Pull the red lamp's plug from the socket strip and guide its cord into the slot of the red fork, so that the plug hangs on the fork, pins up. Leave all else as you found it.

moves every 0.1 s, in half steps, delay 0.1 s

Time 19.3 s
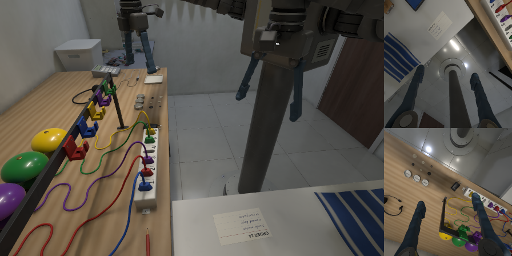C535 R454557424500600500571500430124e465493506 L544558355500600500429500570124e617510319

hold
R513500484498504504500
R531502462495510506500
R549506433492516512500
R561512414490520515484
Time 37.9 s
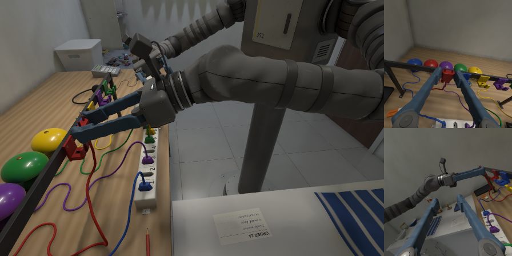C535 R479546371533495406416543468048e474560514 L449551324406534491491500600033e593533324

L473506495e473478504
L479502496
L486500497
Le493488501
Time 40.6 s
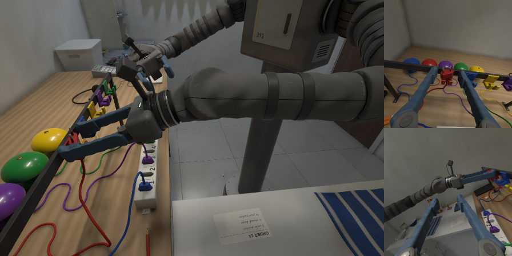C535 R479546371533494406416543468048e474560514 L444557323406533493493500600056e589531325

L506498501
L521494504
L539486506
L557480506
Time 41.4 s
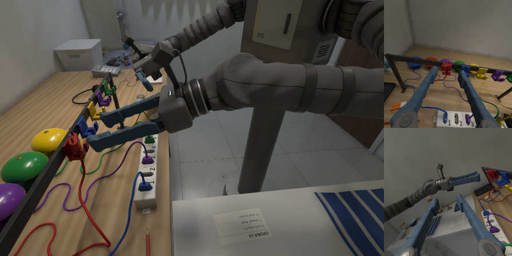C535 R479546371533494406416543468048e474561514 L460551325406532493492500600056e605530321

L538488505
L519494503
hold
hold
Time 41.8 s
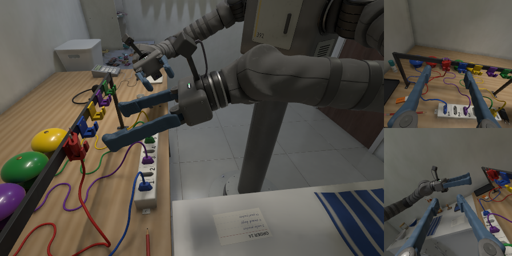C535 R479546371533494406416543468048e474561514 L465550325406533493492500600090e610529320

hold
hold
hold
hold
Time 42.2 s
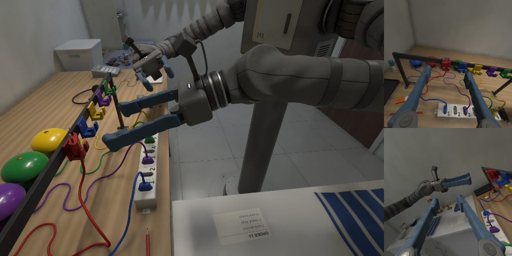C535 R479546371533494406416543468048e474560514 L465550325406533493492500600090e610529320

hold
hold
hold
hold
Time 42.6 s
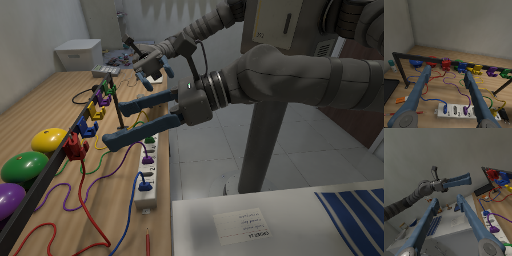C535 R479546371533494406416543468048e474560514 L465550325406533493492500600090e610529320

done
